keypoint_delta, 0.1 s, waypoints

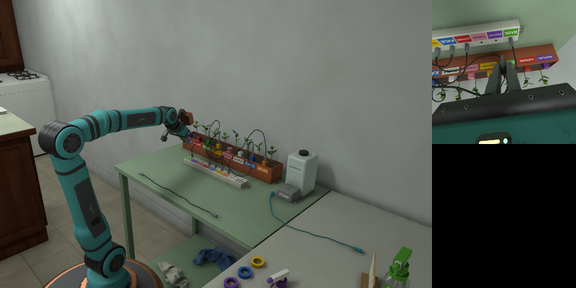R -149 654 1672, 37 78 50, -81 1 59, 12. Base. Camera 816, 0 37 93, 100 -1 0

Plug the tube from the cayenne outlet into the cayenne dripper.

R472522619538452519562452510 B501500500
